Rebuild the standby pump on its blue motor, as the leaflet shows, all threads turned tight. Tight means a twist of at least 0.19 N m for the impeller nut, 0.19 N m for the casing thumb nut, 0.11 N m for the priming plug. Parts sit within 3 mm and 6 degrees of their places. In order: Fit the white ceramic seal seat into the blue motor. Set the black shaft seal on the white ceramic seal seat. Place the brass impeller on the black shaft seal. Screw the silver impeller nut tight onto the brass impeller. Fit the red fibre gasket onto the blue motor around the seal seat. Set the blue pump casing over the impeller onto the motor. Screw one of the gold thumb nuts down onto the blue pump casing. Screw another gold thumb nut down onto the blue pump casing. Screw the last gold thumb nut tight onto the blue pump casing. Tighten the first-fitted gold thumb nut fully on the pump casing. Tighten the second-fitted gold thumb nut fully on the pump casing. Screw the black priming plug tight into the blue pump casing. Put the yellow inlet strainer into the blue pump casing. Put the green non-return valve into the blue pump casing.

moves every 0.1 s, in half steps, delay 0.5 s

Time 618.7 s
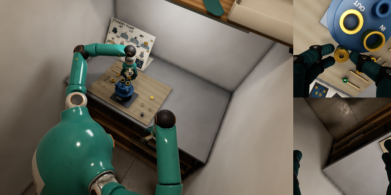C555 R532697323500600501451499587126t500425646i512574647m488574647e532662253 L497742459500600500400500493025t500522645i512479646m488479647e423697463

L501494498500398500500
L501496498500388500500
L501500498500386500500
L501500498500386500500
L501500498500386500500e497490497
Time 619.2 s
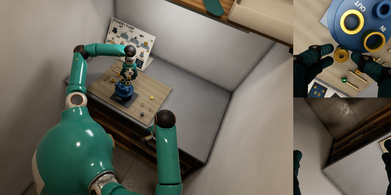C555 R532697323500600501451499587126t500425646i512574647m488574647e532662253 L497742459500600500402500479027t500523645i512479646m488478647e423697463

L501500498501386498500
L503500500501386498500
L502502501500386500500
L502500501498386499500
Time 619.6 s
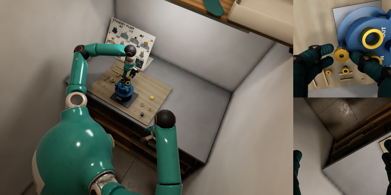C555 R532697323500600501451499587126t500425646i512574647m488574647e532662253 L497741458500600500449500414027t500523645i512479646m488478647e424697463

L502500501498386499500
L502502501500386500500
L502504501500386500500e501494498
L500504503500412500500t500495500i500505500m500506500
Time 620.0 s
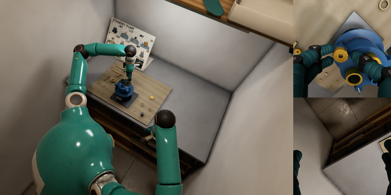C555 R532697323500600501451499587126t500425646i512574647m488574647e532662253 L497741458500600500530500405027t500523645i512479646m488478647e423696462

L499502502500456500500
L500502500t500495500i500505500
Lt500495500i500505500m500500499
Lt500500501i500505500
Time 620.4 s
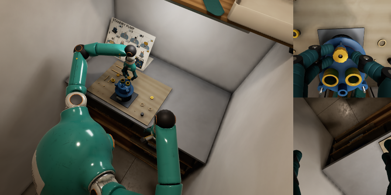C555 R532697323500600501451499587126t500425646i512574647m488574647e532662253 L498742458500600500592500460027t500523645i512479646m488478647e423696462

Lt500498499i500502499m500504499
Lt500494497i500505498m500509498
Lt500489495i500508496m500512497
L501500498500526500500
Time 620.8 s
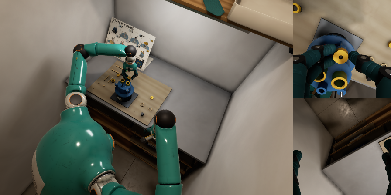C555 R532697323500600501451499587126t500425646i512574647m488574647e532662253 L497742459500600500599500489018t500518646i512483647m488482647e423696462

L501500498500570500500t500489496i500509497
L501498498500602500500i500509497m500511497
L500498497500612500500
L498500499500614500500t500489495m500511496e498496499
L498500499500614500500
L498498499500614500500
